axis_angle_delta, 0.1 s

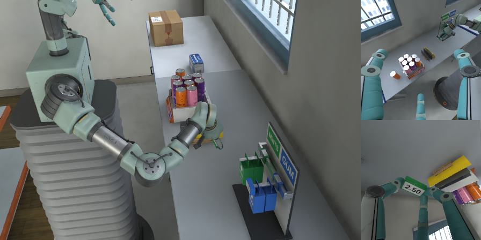R 576 -108 156, 25 49 -83, -29 86 42, 34, tips 0 -47 149, 6 12 147, -6 12 147. L 229 378 549, 70 -42 -58, -26 -90 34, 142, tips 0 82 147, 71 -41 147, -71 -41 147. Base. Camera 347 -1238 1047, 7 82 -57, 99 -11 -4

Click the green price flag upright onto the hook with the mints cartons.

right position: 0.2 -1.9 1.5; rotation: 0.32 0.26 -0.91 20.3; gripper: 1.9; thumb: 0.0 3.7 -1.1; index: -1.1 -2.4 -1.2; middle: 1.0 -2.5 -1.2
left position: 0.0 0.0 0.0; rotation: 0.83 0.55 0.03 0.1
base: 0.0 0.0 0.0
